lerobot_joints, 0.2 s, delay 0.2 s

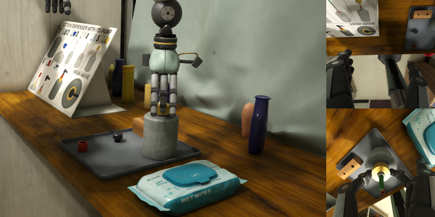R joints 103 25 -117 89 -69 12 -87, 574 -155 148, 1 0 -100, -49 -87 0, 36, tips 0 -27 144, 23 86 142, 0 26 146, -23 87 141. L joints -27 136 49 125 -73 38 -109, 418 246 374, 0 0 -100, 0 -100 0, 126, tips 0 76 145, 23 -74 147, 0 -74 147, -23 -74 147. Torso joints 798. Base. Camera 93 -951 389, 50 83 -26, 86 -51 5
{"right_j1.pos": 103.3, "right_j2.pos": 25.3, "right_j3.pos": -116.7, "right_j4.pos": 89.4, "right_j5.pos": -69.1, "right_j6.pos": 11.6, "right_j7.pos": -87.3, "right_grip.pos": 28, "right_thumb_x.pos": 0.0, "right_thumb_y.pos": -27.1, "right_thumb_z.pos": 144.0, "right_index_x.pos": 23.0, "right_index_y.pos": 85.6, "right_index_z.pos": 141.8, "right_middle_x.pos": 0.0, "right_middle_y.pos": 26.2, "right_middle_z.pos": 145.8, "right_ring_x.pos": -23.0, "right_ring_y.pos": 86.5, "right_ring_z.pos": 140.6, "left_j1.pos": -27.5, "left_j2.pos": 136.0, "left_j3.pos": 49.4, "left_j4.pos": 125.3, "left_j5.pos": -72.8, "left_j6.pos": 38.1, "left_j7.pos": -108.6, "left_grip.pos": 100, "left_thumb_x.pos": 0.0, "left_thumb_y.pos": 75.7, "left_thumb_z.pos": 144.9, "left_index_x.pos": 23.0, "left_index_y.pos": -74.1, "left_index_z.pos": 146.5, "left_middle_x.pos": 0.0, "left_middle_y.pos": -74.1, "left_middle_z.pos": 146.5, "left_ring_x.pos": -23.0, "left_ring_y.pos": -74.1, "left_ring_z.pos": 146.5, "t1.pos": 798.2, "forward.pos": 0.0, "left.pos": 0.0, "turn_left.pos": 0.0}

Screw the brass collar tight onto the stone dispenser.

{"right_j1.pos": 100.8, "right_j2.pos": 25.6, "right_j3.pos": -114.1, "right_j4.pos": 88.4, "right_j5.pos": -71.0, "right_j6.pos": 10.0, "right_j7.pos": -39.4, "right_grip.pos": 17, "right_thumb_x.pos": 0.0, "right_thumb_y.pos": 5.2, "right_thumb_z.pos": 129.4, "right_index_x.pos": 23.0, "right_index_y.pos": 80.1, "right_index_z.pos": 144.0, "right_middle_x.pos": 0.0, "right_middle_y.pos": -21.0, "right_middle_z.pos": 119.9, "right_ring_x.pos": -23.0, "right_ring_y.pos": 78.3, "right_ring_z.pos": 144.9, "left_j1.pos": -27.6, "left_j2.pos": 136.2, "left_j3.pos": 49.4, "left_j4.pos": 125.0, "left_j5.pos": -72.8, "left_j6.pos": 38.2, "left_j7.pos": -108.7, "left_grip.pos": 100, "left_thumb_x.pos": 0.0, "left_thumb_y.pos": 75.7, "left_thumb_z.pos": 144.9, "left_index_x.pos": 23.0, "left_index_y.pos": -74.1, "left_index_z.pos": 146.5, "left_middle_x.pos": 0.0, "left_middle_y.pos": -74.1, "left_middle_z.pos": 146.5, "left_ring_x.pos": -23.0, "left_ring_y.pos": -74.1, "left_ring_z.pos": 146.5, "t1.pos": 797.4, "forward.pos": -0.1, "left.pos": -0.1, "turn_left.pos": 0.0}
